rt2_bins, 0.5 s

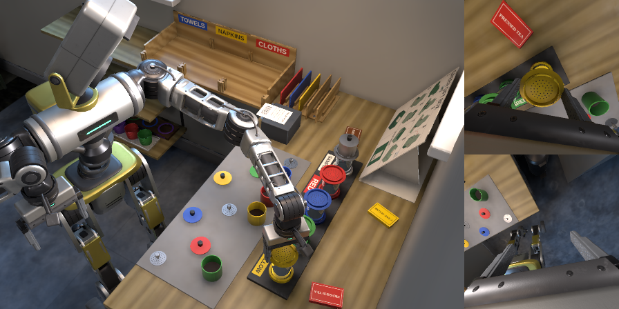R 287 -227 348, 0 0 -100, 0 -100 0, 110. L 599 199 116, 0 0 -100, -47 -88 0, 80. Base. Camera 994 -350 1209, -50 47 -73, 69 72 -2

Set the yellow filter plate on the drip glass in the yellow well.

0 128 128 128 128 128 128 0 128 128 119 128 128 128 37 128 128 128
